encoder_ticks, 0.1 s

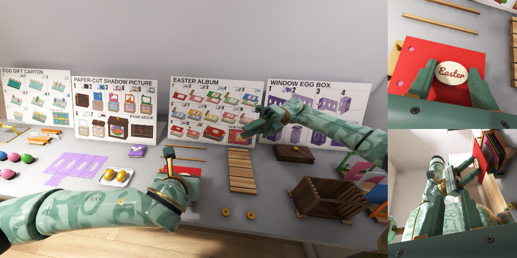R joints 46 71 -39 83 -55 105 -45, 452 -327 199, -4 99 -12, 14 -12 -98, 24. L joints 81 7 -93 118 58 -105 -67, 434 -103 100, 62 -36 -70, -50 -87 1, 46. Torso joints 262. Base. Head -22 39. Camera 178 -33 508, 72 -29 -63, -38 -93 0
2566,2859,1603,2996,1424,3242,1536,24,2965,2128,995,3392,2707,853,1290,46,262,0,0,2048,1795,2492

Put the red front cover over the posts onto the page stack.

2566,2859,1603,2997,1424,3242,1536,24,2969,2156,997,3396,2697,883,1265,36,262,0,0,2048,1796,2491
